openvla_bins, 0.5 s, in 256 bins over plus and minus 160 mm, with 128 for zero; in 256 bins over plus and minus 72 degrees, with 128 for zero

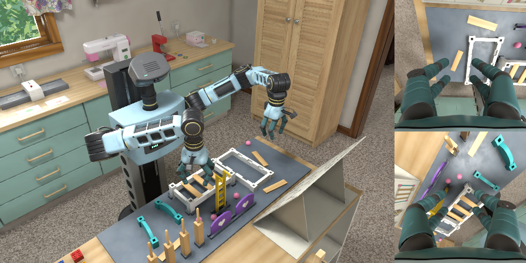R -3 153 1015, 4 82 57, -98 -6 16, 48, tips 19 -32 131, 19 32 131, -19 32 131, -19 -32 131. L 308 2 1248, 4 82 57, -73 41 -55, 39, tips 19 28 131, 19 -27 131, -19 -27 131, -19 27 131. Base. Camera 923, -4 -82 -57

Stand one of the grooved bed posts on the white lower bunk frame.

140 185 107 130 167 155 110 128 128 128 128 128 128 128 128 128 128 128 128 128 128 128 128 128 128 89 128 128 128 128 128 128 128 128 128 128 128 128 128 128 128
